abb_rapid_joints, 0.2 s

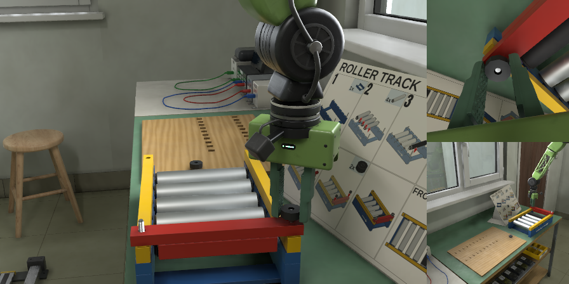R joints 16 46 107 0 27 128, 807 -209 111, 0 0 -100, -59 80 0, 28. Torso joints 699. Base. Camera 427 -699 434, 44 84 -32, 88 -47 -2
MoveAbsJ [15.6,46.2,107.4,0.1,26.6,127.8], vmax, fine, tool0;
g_MoveTo 28.1;
Set_torso [699.0];
Set_base [0.0,0.0,0.0];

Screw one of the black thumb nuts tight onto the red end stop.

MoveAbsJ [15.6,46.2,107.4,0.3,26.5,148.7], vmax, fine, tool0;
g_MoveTo 0.3;
Set_base [0.0,-0.1,0.0];
